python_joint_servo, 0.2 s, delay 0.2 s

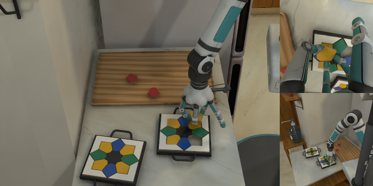R joints -37 27 125 -1 28 -14, 398 253 69, 0 -1 -100, 62 79 0, 39, tips 0 -27 147, 96 -31 142, 16 23 147, -16 22 147, -97 -32 141. Torso joints 675. Base. Camera 347 1320 1138, 17 -72 -67, -98 -20 -4
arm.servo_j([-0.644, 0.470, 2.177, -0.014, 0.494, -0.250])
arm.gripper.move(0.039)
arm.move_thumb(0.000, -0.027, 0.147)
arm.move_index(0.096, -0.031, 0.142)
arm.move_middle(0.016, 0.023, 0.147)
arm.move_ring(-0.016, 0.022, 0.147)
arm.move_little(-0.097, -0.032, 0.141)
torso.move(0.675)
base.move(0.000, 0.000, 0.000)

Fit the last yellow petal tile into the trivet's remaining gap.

arm.servo_j([-0.783, 0.590, 2.017, 0.001, 0.535, -0.291])
arm.gripper.move(0.024)
arm.move_thumb(0.000, -0.021, 0.145)
arm.move_index(0.095, -0.031, 0.142)
arm.move_middle(0.012, 0.018, 0.145)
arm.move_ring(-0.012, 0.018, 0.145)
arm.move_little(-0.095, -0.031, 0.142)
